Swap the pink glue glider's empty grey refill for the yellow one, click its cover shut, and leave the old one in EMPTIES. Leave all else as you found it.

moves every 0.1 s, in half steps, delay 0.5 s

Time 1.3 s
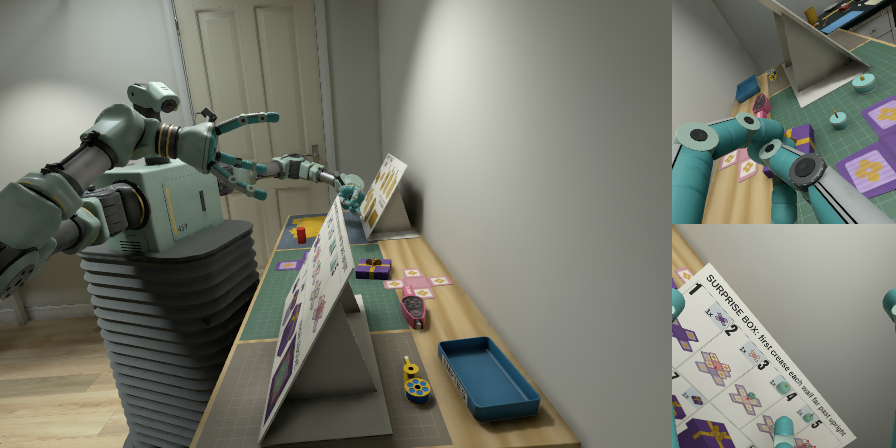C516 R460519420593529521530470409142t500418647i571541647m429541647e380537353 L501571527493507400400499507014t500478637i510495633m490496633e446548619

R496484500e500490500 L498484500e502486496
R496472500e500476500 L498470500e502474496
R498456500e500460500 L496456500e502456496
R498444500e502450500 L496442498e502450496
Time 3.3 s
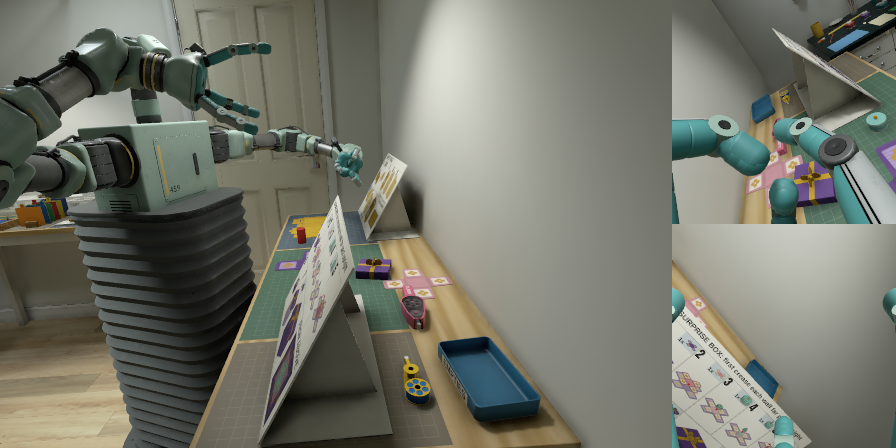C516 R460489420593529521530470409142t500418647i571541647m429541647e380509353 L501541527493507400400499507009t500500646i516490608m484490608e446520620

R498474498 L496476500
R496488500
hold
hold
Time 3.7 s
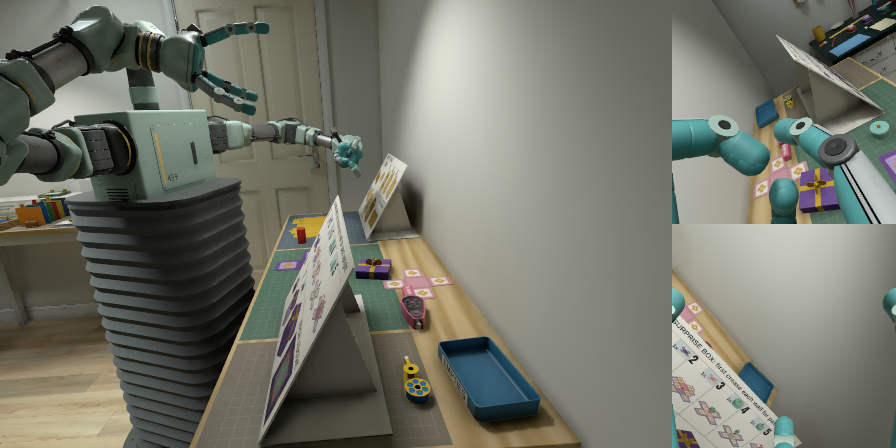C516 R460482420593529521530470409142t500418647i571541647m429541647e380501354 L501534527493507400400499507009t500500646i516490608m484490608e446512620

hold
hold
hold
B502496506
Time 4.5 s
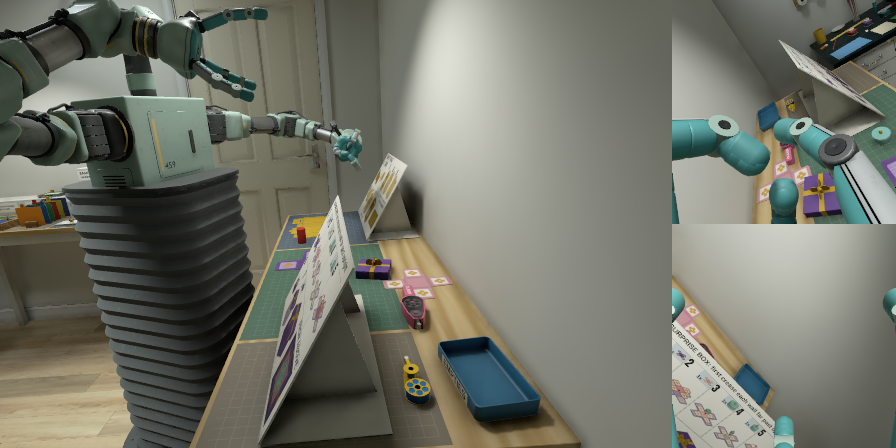C516 R460477421593529521530470409142t500418647i571541647m429541647e380496353 L501529527493507400400499507009t500500646i516490608m484490608e446506619

B527454569
B526455568
B523460562
B518469550
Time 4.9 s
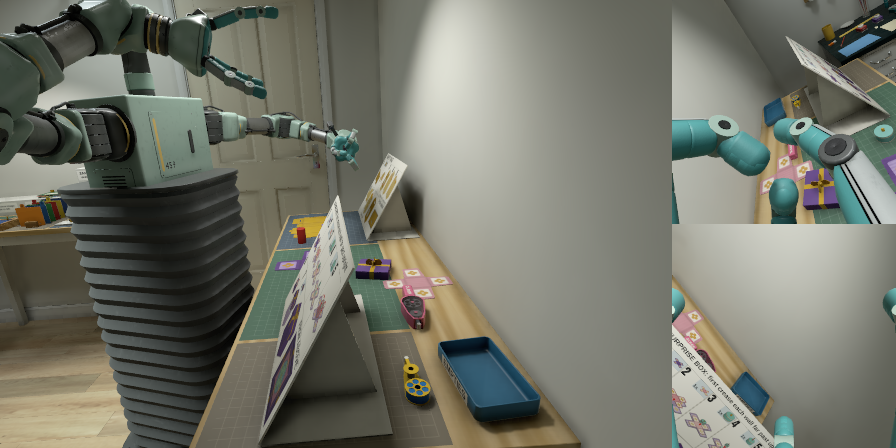C516 R466477422592529527536469412142t500418647i571541647m429541647e388496349 L500529531500506400400499500009t500500646i516490608m484490608e440506618

B512479533
B506491515
hold
hold
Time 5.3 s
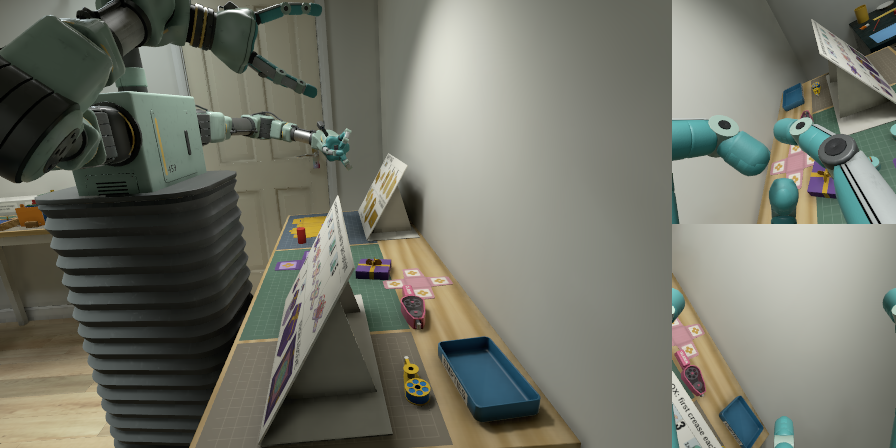C516 R484478418585529545552470420142t500418647i571541647m429541647e420496335 L497529532519507402402499481009t500500646i516490608m484490608e421506610

hold
hold
hold
hold
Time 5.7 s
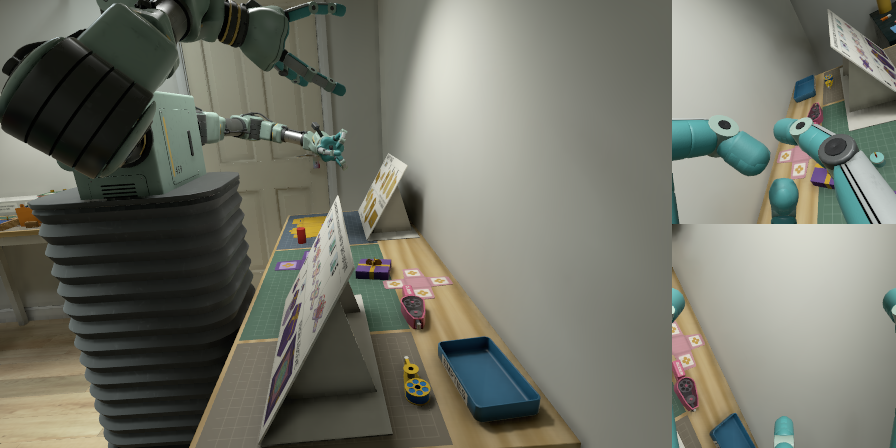C516 R492478421581529551559470425142t500418647i571541647m429541647e439495332 L495529535527507404404499473009t500500646i516490608m484490608e411506604

Re486484493
Re475472487
Re465462482
Re465462484
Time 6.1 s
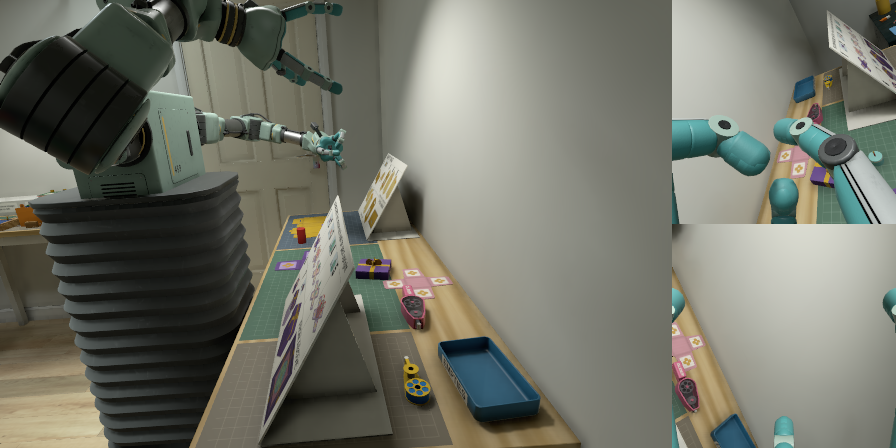C516 R491477422581529551558470425142t500418647i571541647m429541647e438496332 L494529536527507404404499473009t500500646i516490608m484490608e411506605

Re467464486
Re467462488 L498498498
Re468464490
Re468462492
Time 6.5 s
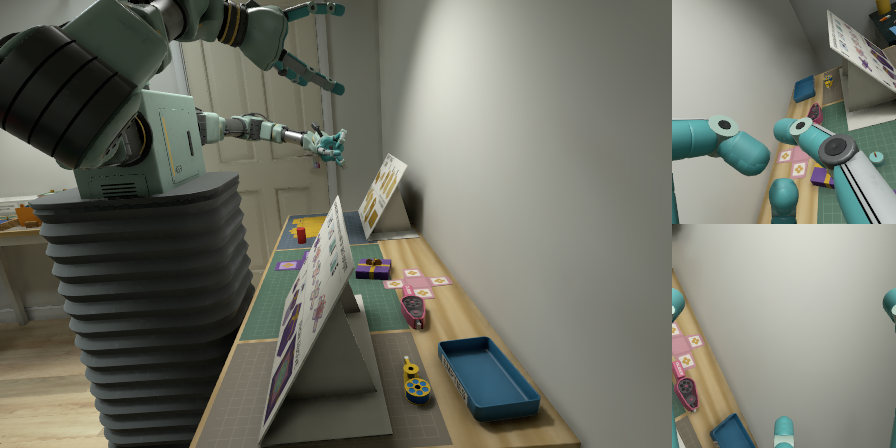C516 R491477421581529551558470425142t500418647i571541647m429541647e437494331 L495529536527507404404499473009t500500646i516490608m484490608e411506604

Re470464494
Re472464497
Re472464497
Re472462499
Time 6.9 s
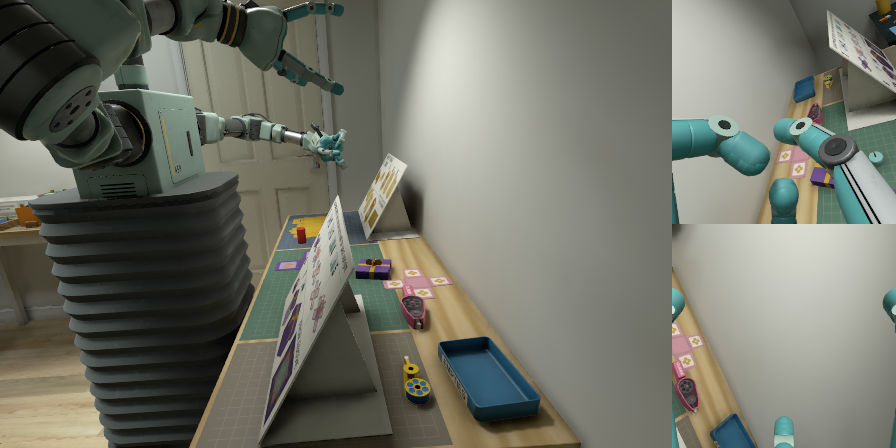C516 R491477422581529551558470425142t500418647i571541647m429541647e431487328 L494529536527507404404499473009t500500646i516490608m484490608e411506604

Re474464501
Re474464501
Re474464503
Re474460505
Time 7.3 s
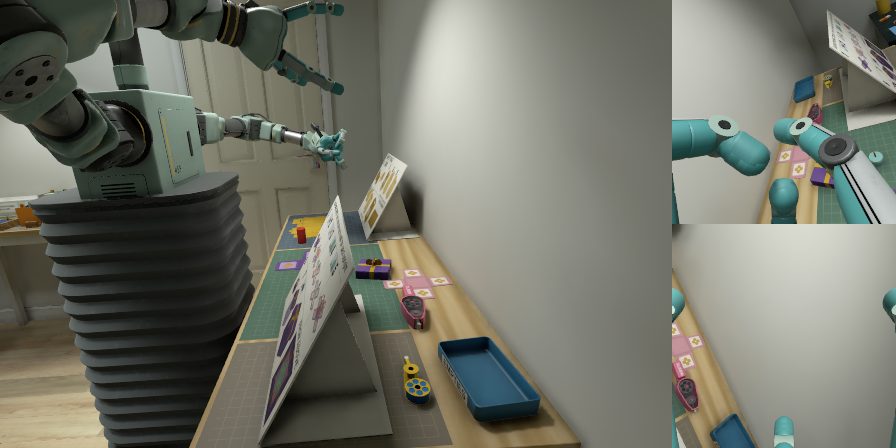C516 R491477422581529551558470425142t500418647i571541647m429541647e425481327 L494529536527507404404499473009t500500646i516490608m484490608e411506604

Re478466505
hold
R496498498
hold
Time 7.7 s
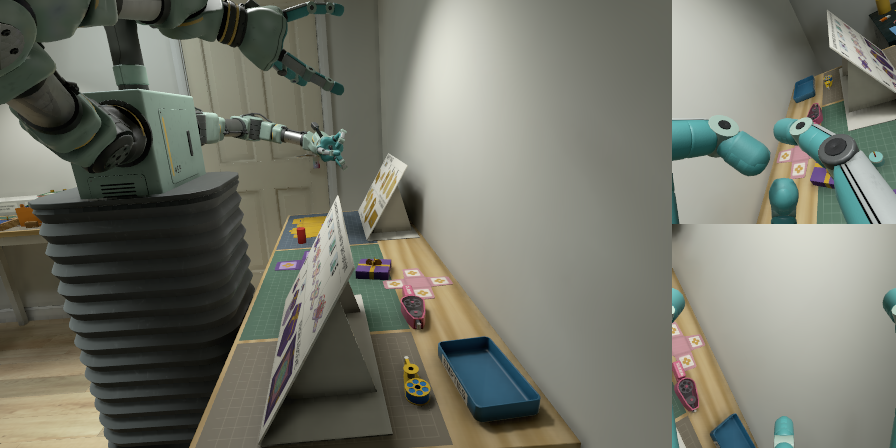C516 R491477422581529551558470425142t500418647i571541647m429541647e420475327 L494529536527507404404499473009t500500646i516490608m484490608e411506604

hold
R502504498t500504500i497498500m503498500 L503506486502500496500
R508514498t500512500i490494500m510494500 L510516470505500490500
R516528501500500502500i490494500m510494500 L519530447514502471500
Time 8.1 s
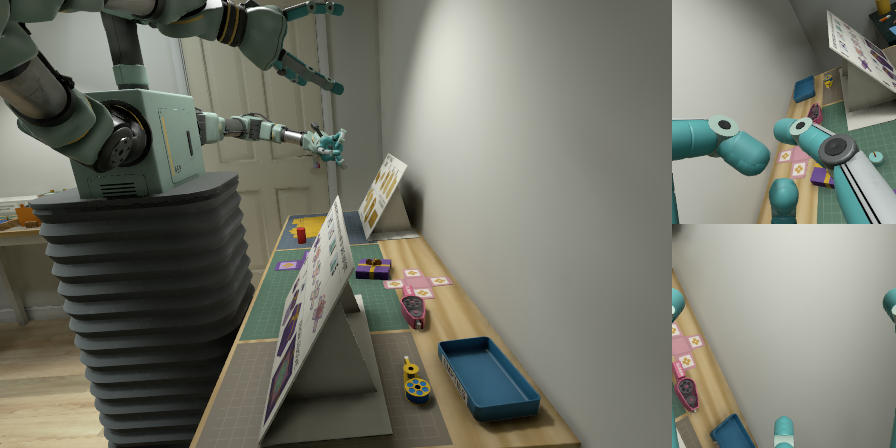C516 R491477422581529551558470425142t500418647i571541647m429541647e416469327 L494529536527507404404499473009t500500646i516490608m484490608e411506604

R520540501502502506500t500510499i491495499m509495499 L525540433525504449500
R522558503503504514500t500506500i491495500m509495500 L526542427536508426500
R524570505505506520500t500505500i490495500m510495500e535504512 L524540431543512412500
R526580509506508530500t500505500i490494500m510494500e541496518 L521536437545514406500
R528582509506510536500t500506500i492495500m508495500 L521534443547518404500
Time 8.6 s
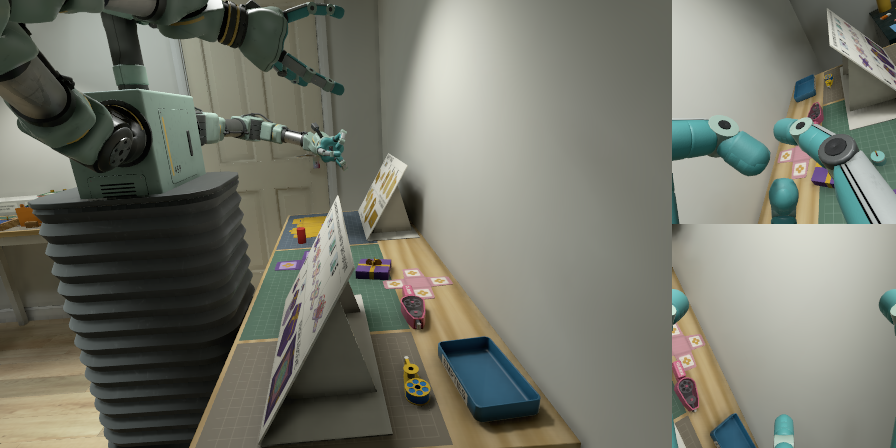C516 R492478422581529551559470425137t500423647i567538647m433538647e416469327 L495530534527507404404501473009t500500646i516490608m484490608e412507604

R530582510508514542500t500508500i496498500m504498500 L521534445547520404500
R532582508506516544500t500508500i497498500m503498500 L521532443547522404500
R534582508506518544500t500500501i495497500m505497500 L521532441547526406500
R536582508506518544500t500512500i478487497m522487497 L521534441547528408500
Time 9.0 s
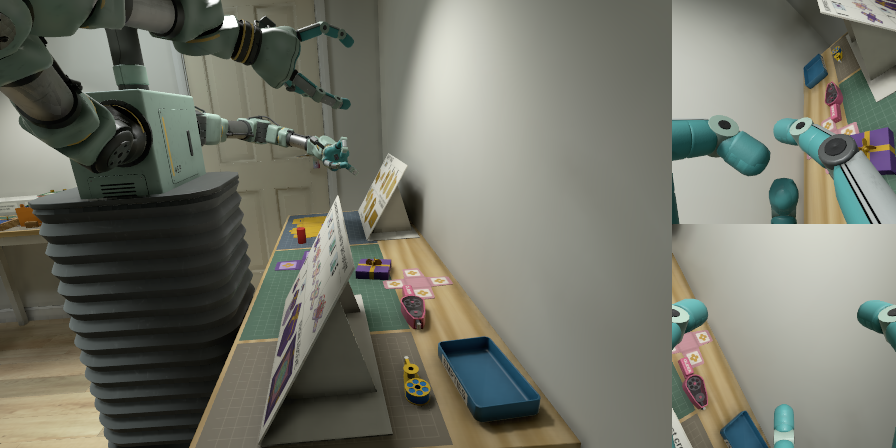C516 R496487422580534550559475423111t500434647i554531647m446531647e421471328 L500538523527514405410539480009t500500646i516490608m484490608e419510602

R536582508506520542500t500503500i500500499m500500499e560494541 L521532443547532408500
R536582508504522542500t500504499i499500500m501500500 L521534443547534408500
R534582508502524542500t500497500i511506501m489506501 L519532443547536410500
R534580508502524542500t500499500 L519532443547538410500
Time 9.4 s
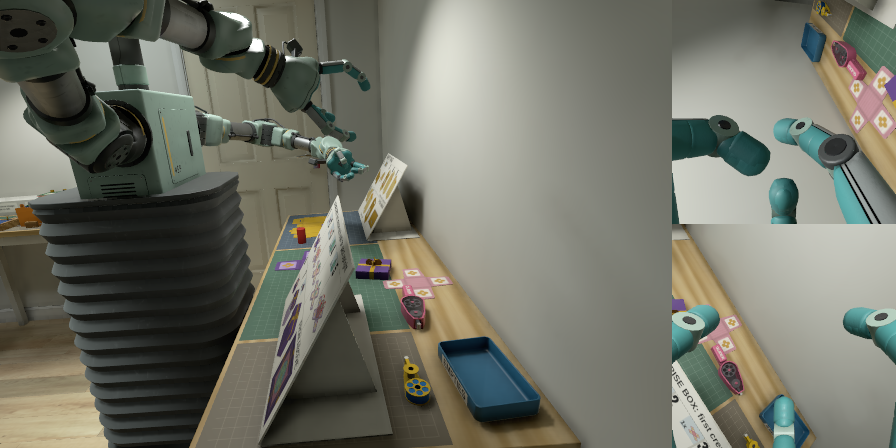C516 R501502424574549546557491418094t500443647i547527647m453527647e429470332 L504544514528525407445583506009t500500646i516490608m484490608e426513599

R534582508502526540500t500499500i505503500m495503500 L521532443547540412500
R534582508500526540500 L521534441547544412500
R534584508498528538500 L521534441546546416500
R534582510498528538500e565516563 L521534441546548416500
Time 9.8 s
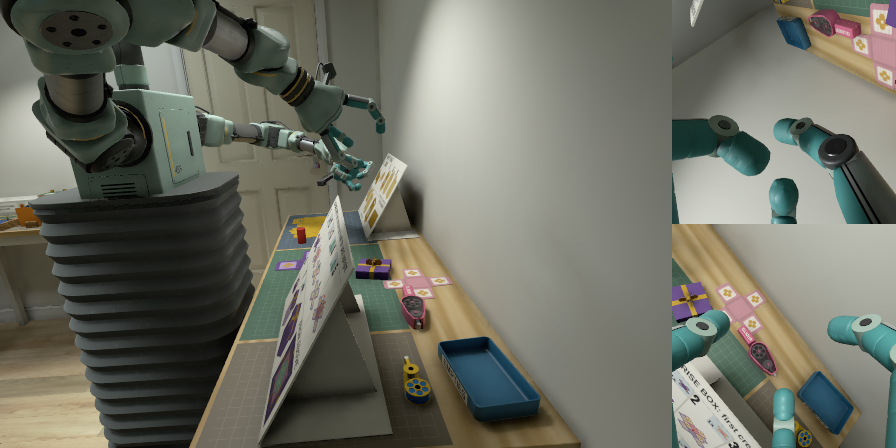C516 R507517425564566540548508413079t500448647i540523646m460523646e438469339 L508551504527535410498593536009t500500646i516490608m484490608e433515594

R534582510496530536500 L521532443546550418500
R536582510496530536500 L521534443546554418500e559490445
R536582510494530536500 L521532443546556420500e559490441
R536584510492532536500 L519534441546558422500
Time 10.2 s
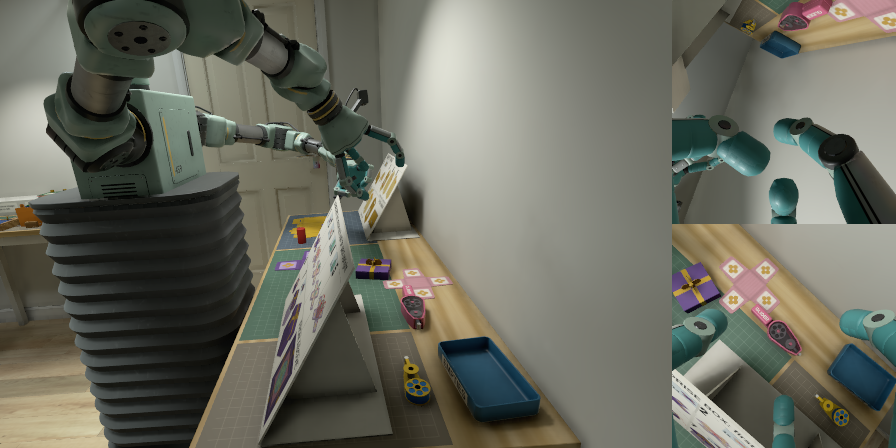C516 R513531426551580533531518407089t500447647i545526647m455526647e449470347 L512557495528544415552568552009t500500646i516490608m484490608e441516588

R536582510492532534500 L521532441546560424500
R534582510490532534500 L519534441546562426500
R536582508488532531500 L521532443546566428500
R534584510486534531500 L519534443546568428500
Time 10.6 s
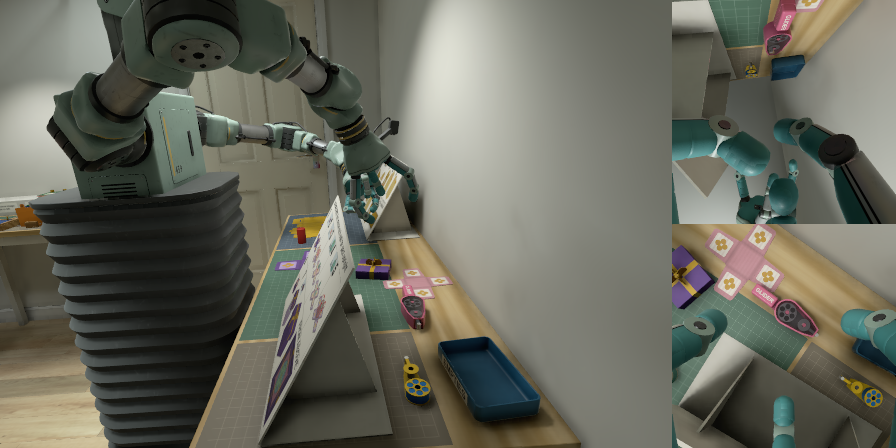C516 R519546428537590523511521403090t500447647i546527647m454527647e459473357 L516564485527554420588520543009t500500646i516490608m484490608e450516581

R534582510487532527500 L521534443546570430500
R532580510487530525500 L519534441543572432500
R530576508489522517500 L519534441543574436500
R526574507493514512500 L519536441541572440500
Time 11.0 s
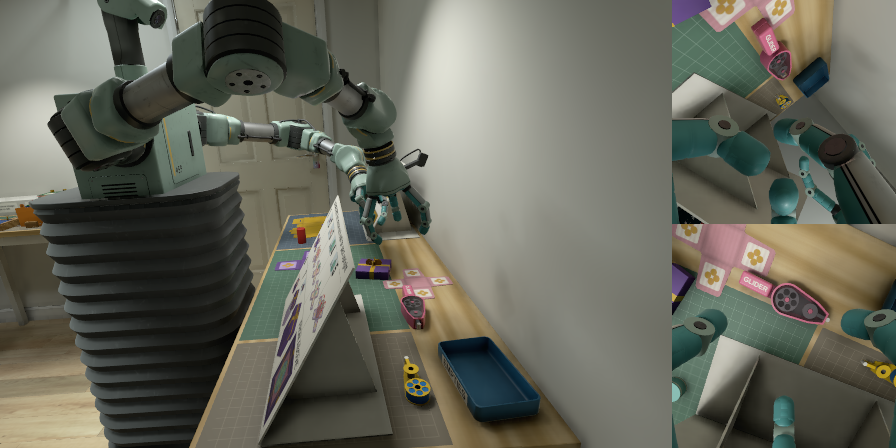C516 R525561429521597514489516402090t500447647i546527647m454527647e469480370 L520570476526562426595470508009t500500646i516490608m484490608e459514571

R520572505 L523542433532556454500
R514570503 L526552427521536471500
R508566500 L526564423
R502558500 L524568429
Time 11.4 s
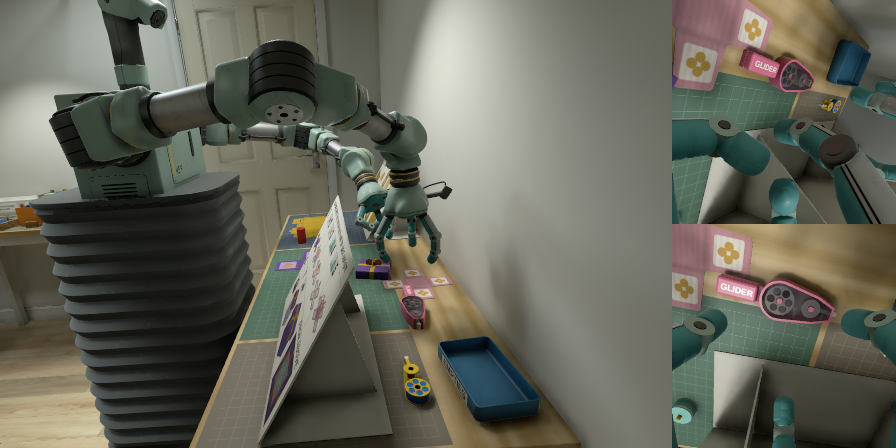C516 R531575430505600504468505405090t500447647i546527647m454527647e477490386 L524577466525571434570439461009t500500646i516490608m484490608e467514559

R498544500 L519560445500500498500
R496530500 L512546463
R496514500 L505526480
L498510492
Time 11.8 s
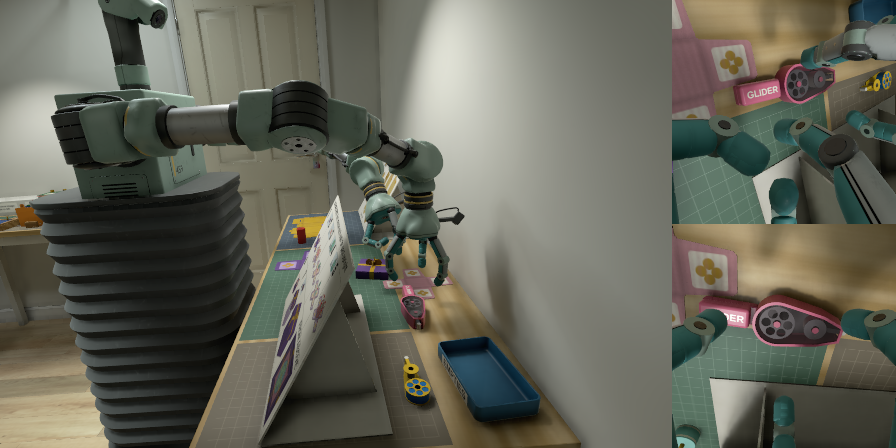C516 R535588431499600501462500407090t500447647i546527647m454527647e479502396 L528584456524576440532436430009t500500646i516490608m484490608e473515544

hold
hold
hold
hold
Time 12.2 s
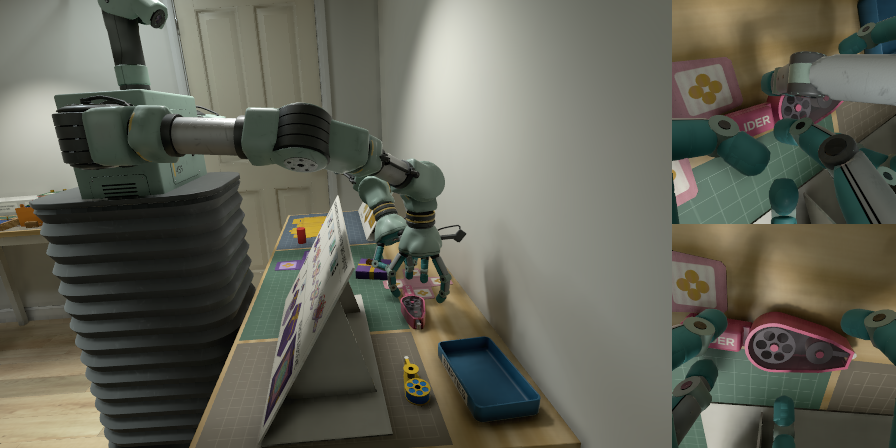C516 R536597431499600501462500407090t500447647i546527647m454527647e479509398 L532595445523577441529436429009t500500646i516490608m484490608e475524531

R494496502 L496496502
R492494502 L494494504
hold
L494494502
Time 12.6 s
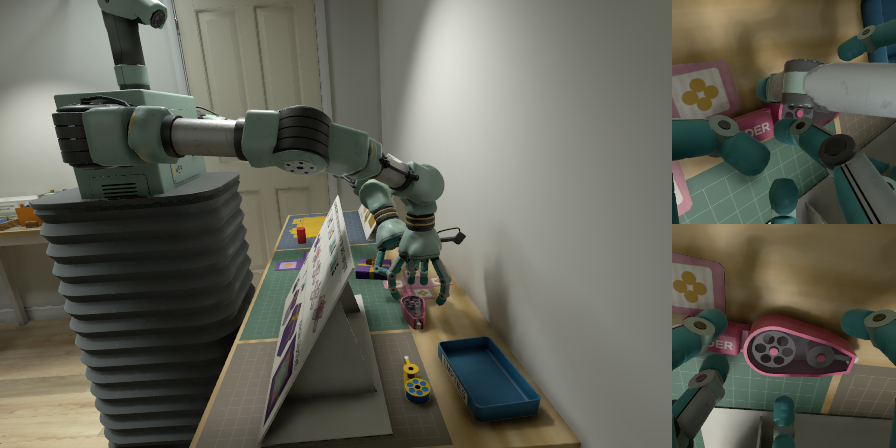C516 R536598431500600501462501407090t500447647i546527647m454527647e479509399 L532597444524577441529436429009t500500646i516490608m484490608e474525529

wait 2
R492506502t500505500i496497500m504497500 L494508502
R488516501 L490520501
R488528501498500498500t500505500i496497500m504497500 L488530503
R490530501t500505500i496498500m504498500 L490532501
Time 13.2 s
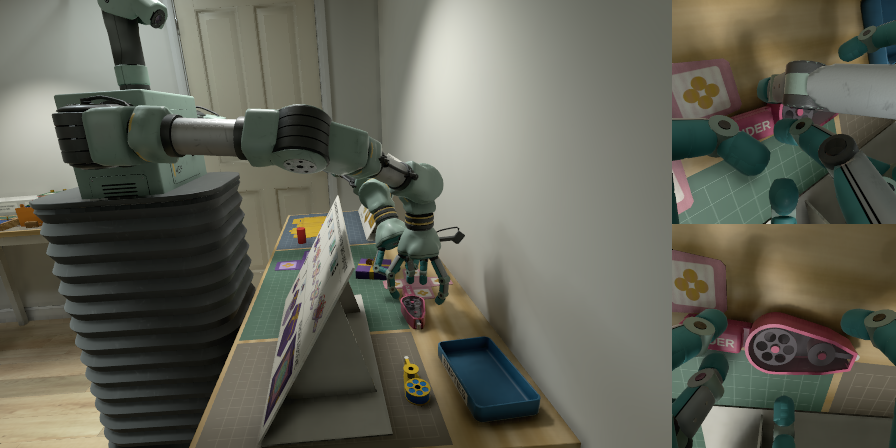C516 R535598431500600501463501407090t500447647i546527647m454527647e479509398 L532597445524577441529436429009t500500646i516490608m484490608e474525529

R494530502t500505500i495498500m505498500 L494528502
R494524502t500505500i496498500m504498500 L494522500
R494516500t500505500i496498500m504498500 L496520500
Rt500505500i496497500m504497500 L496522500
Rt500505500i496497500m504497500 L496528500
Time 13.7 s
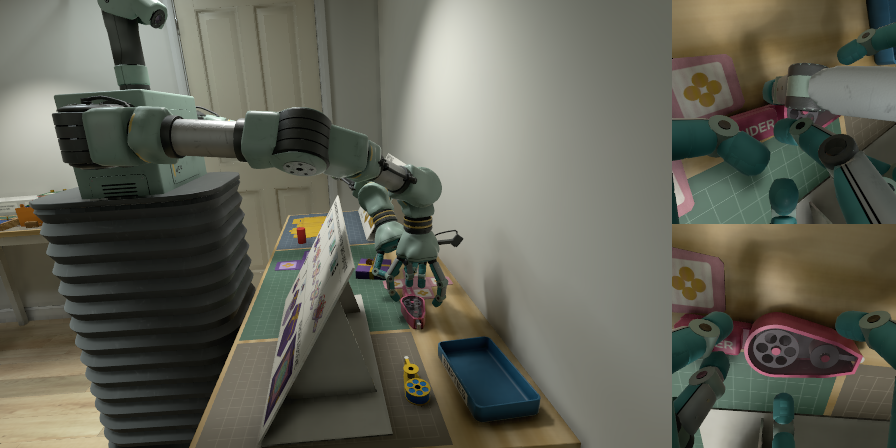C516 R534600432500600501462500407081t500452647i542524647m458524647e479510398 L531599445524577441529436429009t500500646i516490608m484490608e474527529

Rt500505500i496497500m504497500 L496534498
Rt500506500i496498500m504498500 L496534498
Rt500506500i495498500m505498500 Lt500498501
Rt500506500i495498500m500501500 L496534500504500502500t500498501
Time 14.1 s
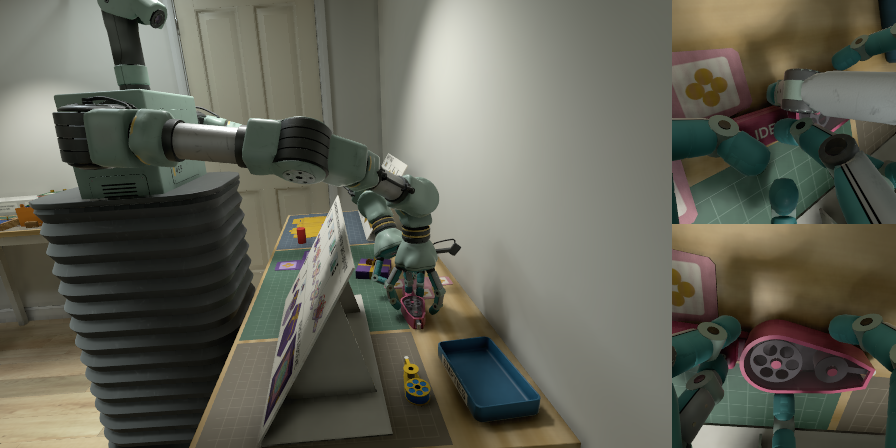C516 R534605432501600500463500407070t500458647i538522647m462522647e479514399 L531603445524576440529436429009t500500646i516490608m484490608e473530529

Rt500507499i496498500m499500500
Rt500507499i500500499 Lt500497500
Rt500507498i493496498m509495498 Lt500497500
Rt500518493i478487491m524486491
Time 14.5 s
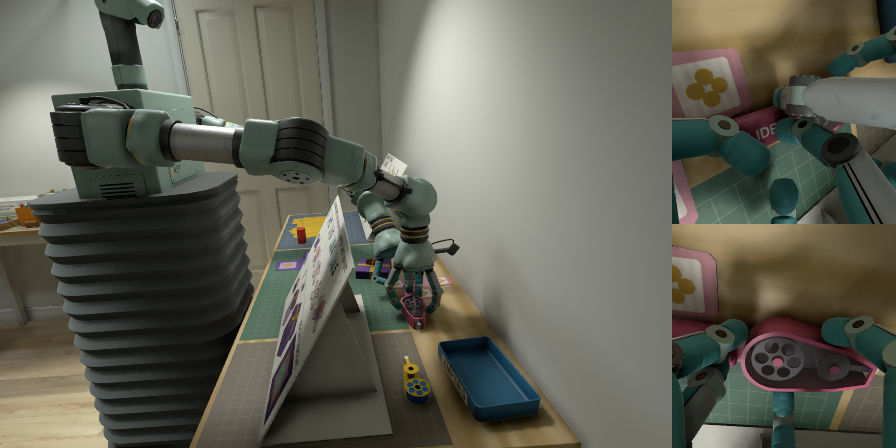C516 R533605432501600500462500407060t500463647i533519647m466519647e479514400 L531603445525575439528434430010t500501646i516490608m484490608e473531528

Rt500528487i466481482m536479482 Lt500497500
R500500496t500531485i464481479m538478479
Ri465483480
Ri466485481m538478479 Lt500497500
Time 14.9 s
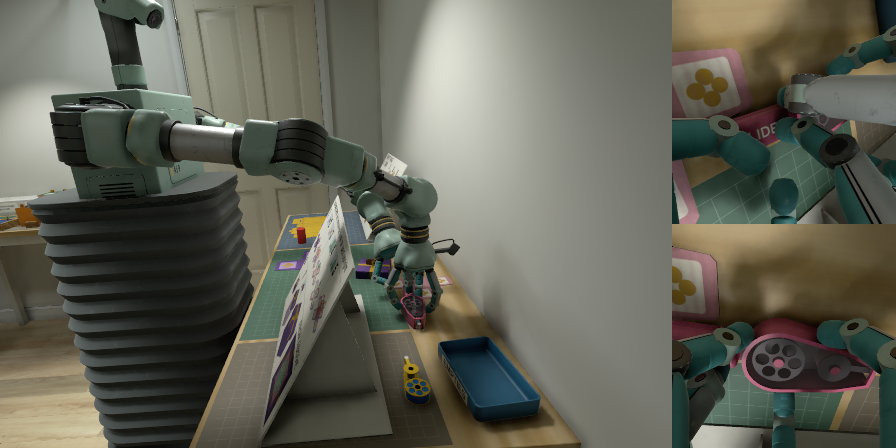C516 R533605432501600500462500407056t500467647i531518647m465520647e479515400 L531603445525575439528434430010t500501647i516490608m484490608e473532528

Rt500529486
R498496496m538477479 Lt500496499
R498490496
R498484496
R500480496i465486481 L496536498
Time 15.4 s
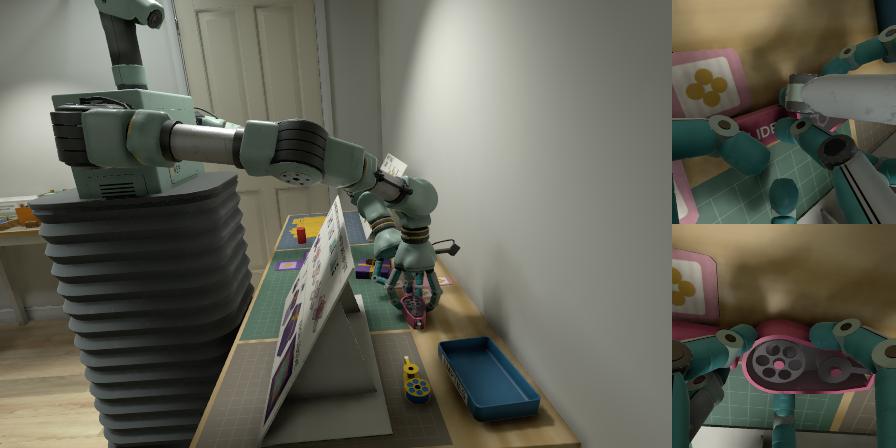C516 R534605432501600500462500407049t500470646i527513645m467519646e479515400 L531603445525575439528434430010t500501647i516490608m484490608e473532528

R500478496i466488482m537477480
R500482498 Lt500491496
R500484500 Lt500488494
R498490500 Lt500486493
Rt500526488i466488482m537475479 Lt500485492
Lt500483492
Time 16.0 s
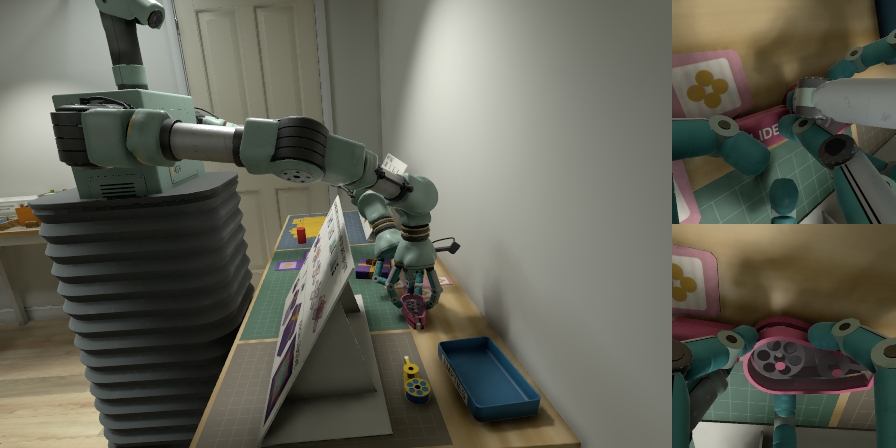C516 R534604432501600500462500407048t500471645i527513645m467520646e479513399 L532603445525575439527434430013t500505650i516490608m484490608e473532528

Lt500482491
Lt500482490
Lt500480489
Ri468487483m540478479 Lt500480488
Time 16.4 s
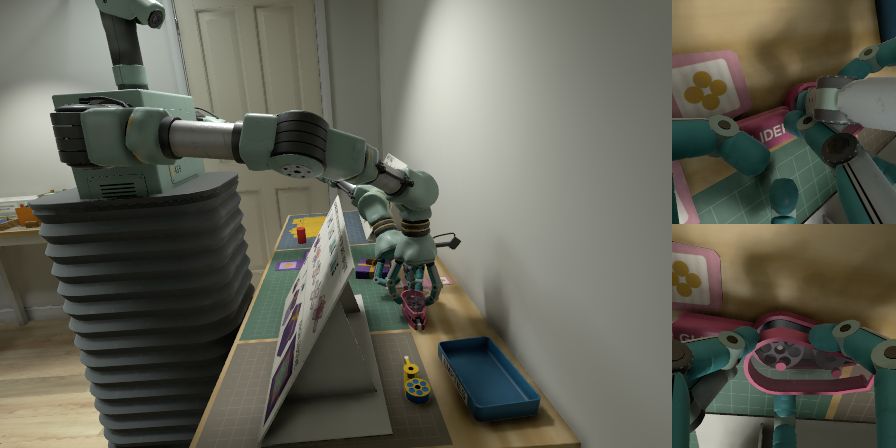C516 R534601432501600500462500407048t500472645i526514645m467520646e479511398 L532604445526575439527433431015t500509651i516490608m484490608e473532528

R500500500 Lt500480489
R502500500 Lt500479488
Lt500478487
Lt500477486
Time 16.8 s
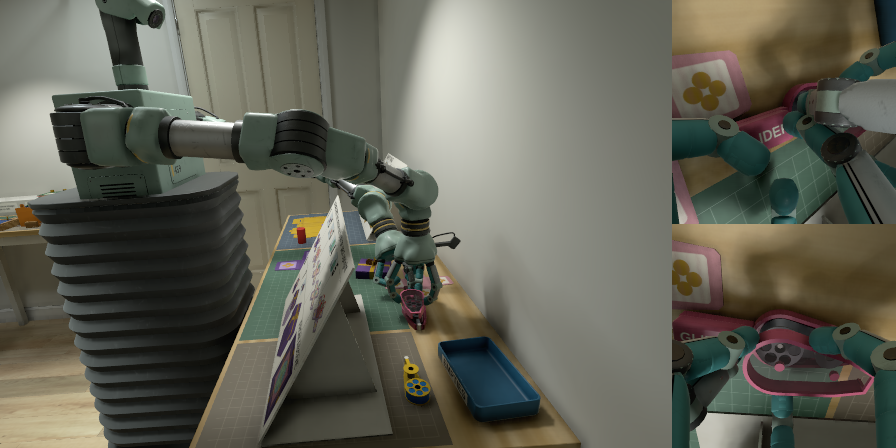C516 R534601432501600500462500407049t500472645i524515645m464519646e479511398 L532604444526575438527433431014t500508651i516490608m484490608e472532528

Lt500476485
Lt500476484
Lt500475484
R498498500t499523490i471489486m538480481 L486530507t500475483
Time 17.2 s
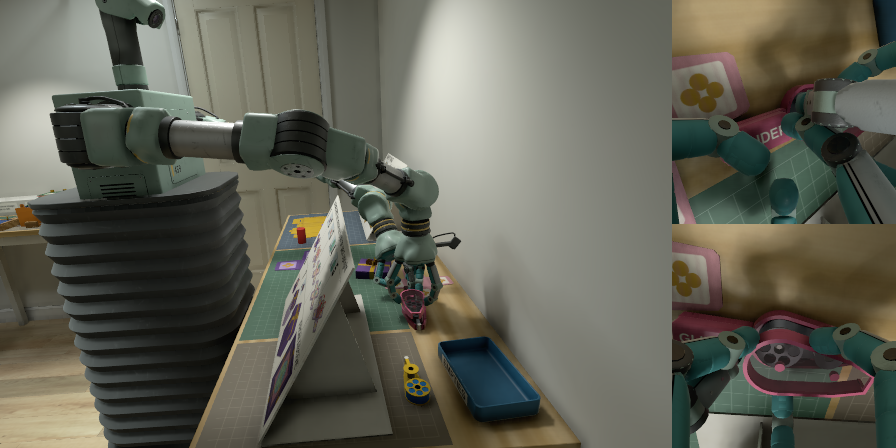C516 R534601432501600500462500407049t500472645i524515645m465519646e479511399 L532604444526574438527433431014t500506650i516490608m484490608e473532528

R496486496t499518493i477493490m533483486 L486526507t500475483
R495476490500496500500t499515495i480495493m529485489 L488522507t500474482
R489474475500482500500t499512496i483497494m526487490 L488516507t500474482
R486480463500464500500t499510497i485498495m524488492 L490514507
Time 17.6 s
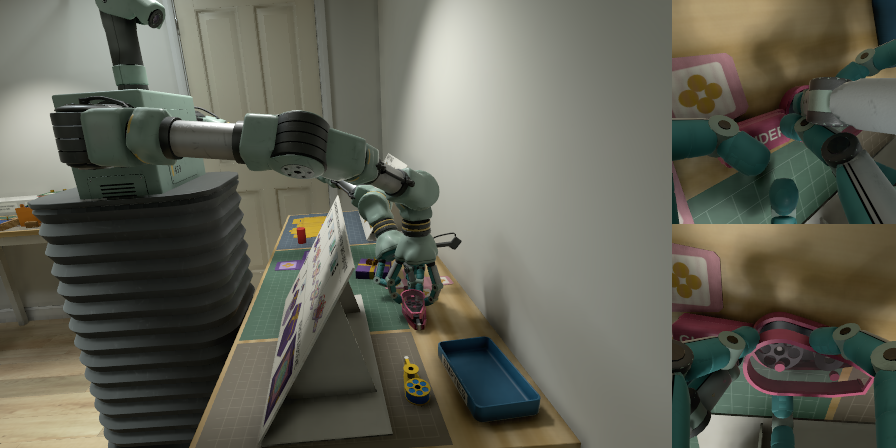C516 R534601432501600500462500407049t500472645i524515645m465519646e479512399 L532604444526574438527433431013t500505649i516490608m484490608e473532527

R484490455498438500500t499509497i486498495m523489492 L492512506t500483486
R482494455498418500500t499508497i487499496m522489493 L494510504t500486489
R482496455496406500500t499508498m521490494 L494510504t500491493
R478496451496400502500t499507498i488499497m520490494 Lt500497498
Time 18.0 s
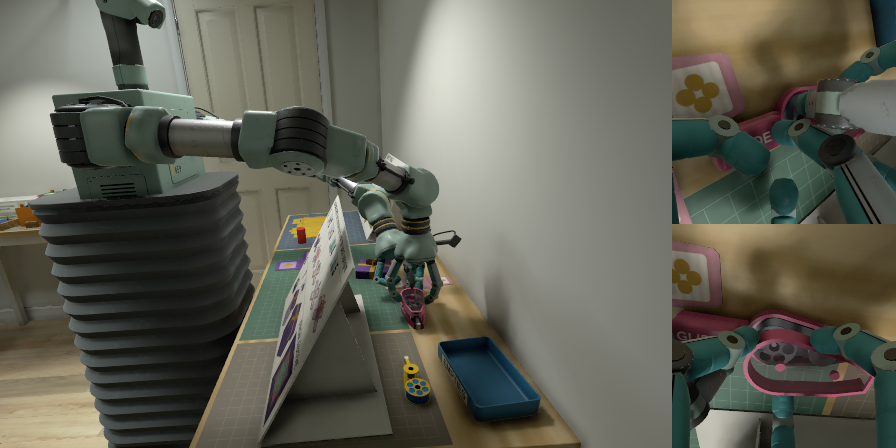C516 R534599431501600500464500407050t500471646i525516646m465520646e479510398 L532603443526575439527433431012t500496644i516490608m484490608e473532527

R478498451496400502500t499507498 Lt500501503
R478498451498400502500t499507498 Lt500504505
R482500455498402502500 Lt500507508
R484502459498408502500t499507498i488498496m519491494 Lt500509509
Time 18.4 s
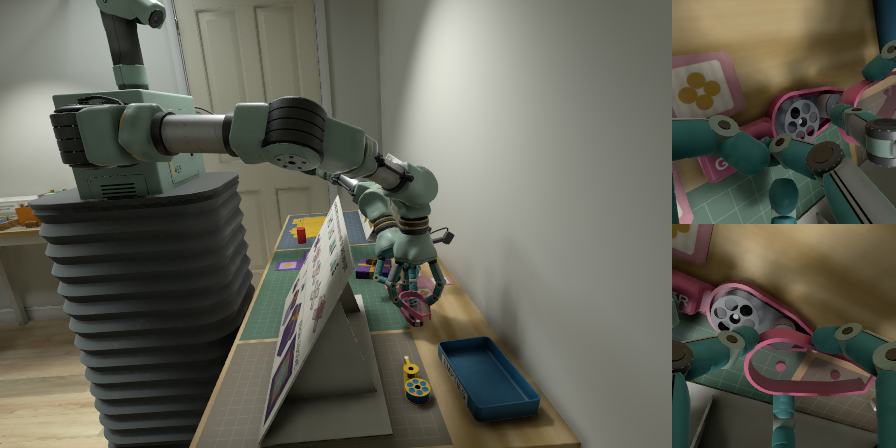C516 R531598424501600499499499400051t500471646i526517646m465520647e478507390 L532602444524576440528435429023t500480631i516490608m484490608e473530527

R484510461498428500500t499507498 Lt500511511
R484520461498452500500t499507498i489498497 Lt500513512
R488536467498476500500t499506498 Lt500514512
R491548478 Lt500513509
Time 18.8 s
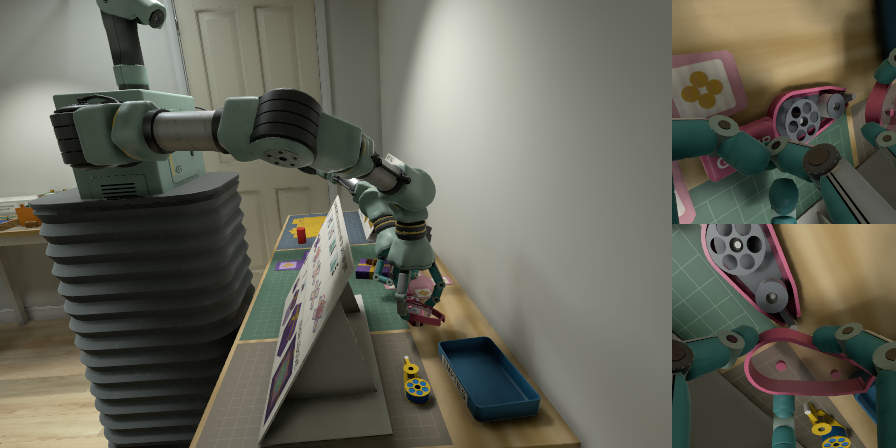C516 R528598415501600498554498416051t500471646i526517646m465520647e477504383 L532602444524577441529436429024t500478630i516490608m484490608e473530527

R495550490 Lt500512508
R496542498 Lt500511506
R498526500 Lt500510505
Lt500508503
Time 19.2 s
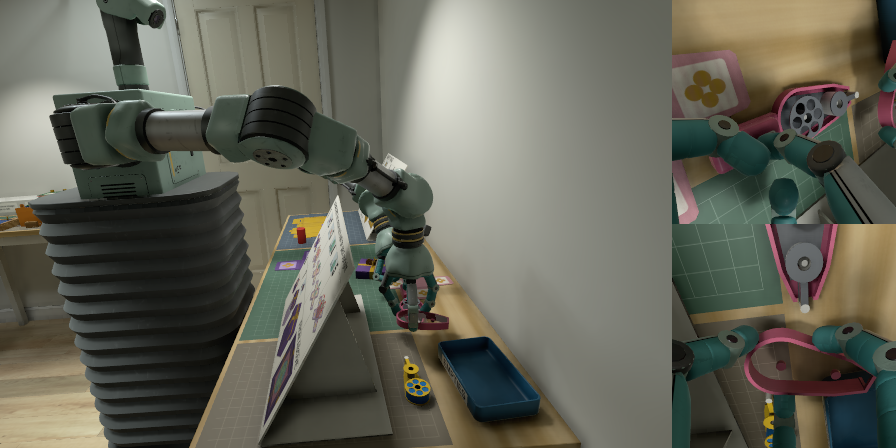C516 R526600409502600498582497443051t500471646i526517646m465521646e475504377 L532602445524577441529436429018t500488639i516490608m484490608e473529527

Lt500503501
hold
Lt500498499
Lt500497498
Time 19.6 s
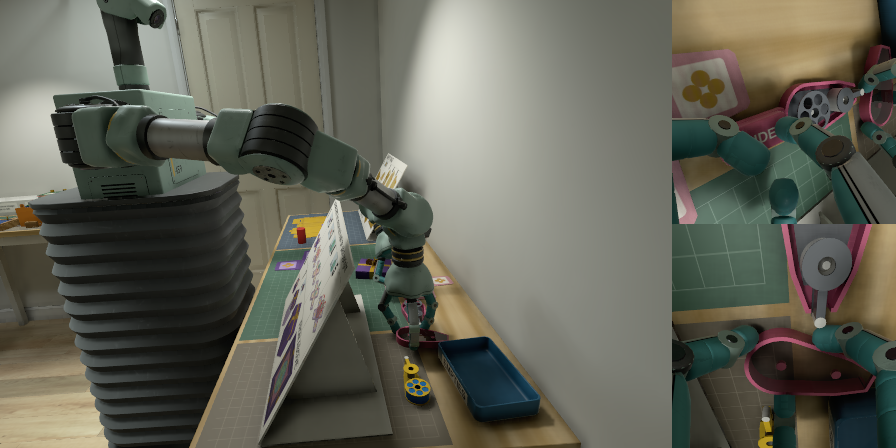C516 R525608406502600497584497445051t500471646i526517646m465521646e474509376 L532603444524577440528436429011t500503649i516490608m484490608e473530527

Rt500503499i494499498m510495498 Lt500496498
R496504500t500501500i499500500m501500500
Rt500498500i501501500m499501500 Lt500495498
Rt500497500i502502500m498501500 Lt500494497
R496494500t500495500i504502500m498501500 Lt500493496
R496478500t500487501i509505500m494503500 Lt500492496
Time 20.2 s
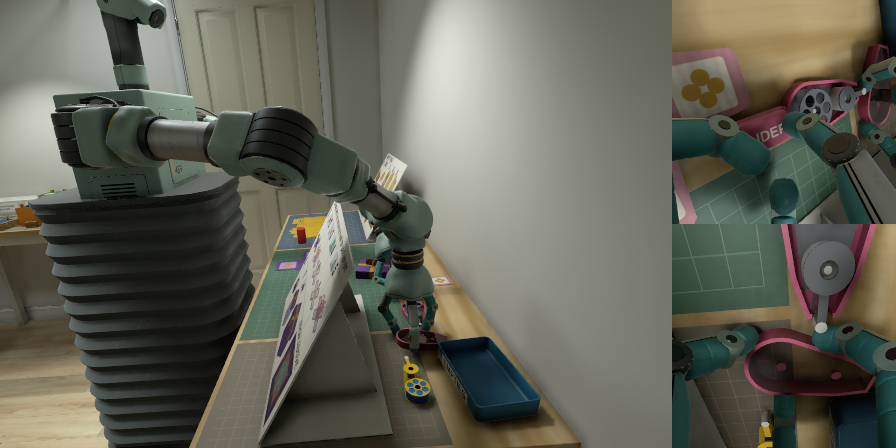C516 R525608406502600498584497445051t500471646i526516646m465521646e474510376 L532604444524577440528436429014t500507650i516490608m484490608e473531527

R498458508t500477501i517509501m487507500 Lt500492496
R503442522500502498500t500483501i513506501m491504500 Lt500492496
R504446534500520500500t500492500m497501499 Lt500491495
R504460536502550498500i502501500m503498500e513478529 Lt500491495
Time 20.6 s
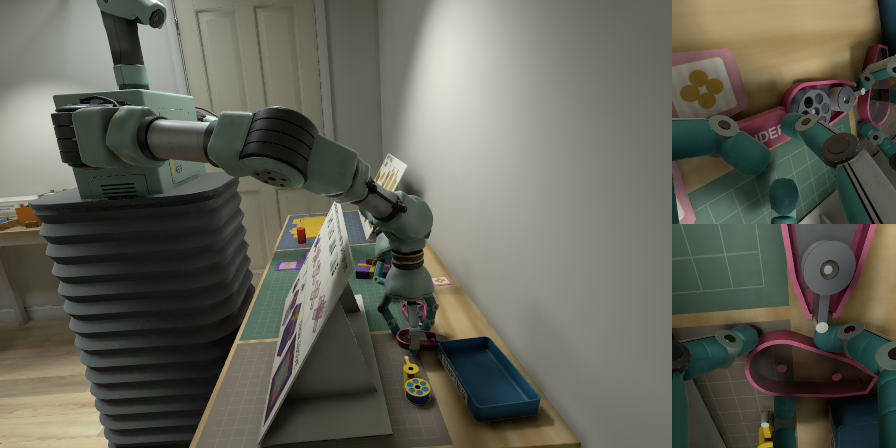C516 R525608406502600498584497445054t500470645i528517646m463522647e474510376 L532603444524576440528436429013t500506649i516490608m484490608e473531527

R502478530502578500500t500501500m504498500e511494529
R503490524502598498500 Lt500492496
R503496524502606498500
R505496526502608498500
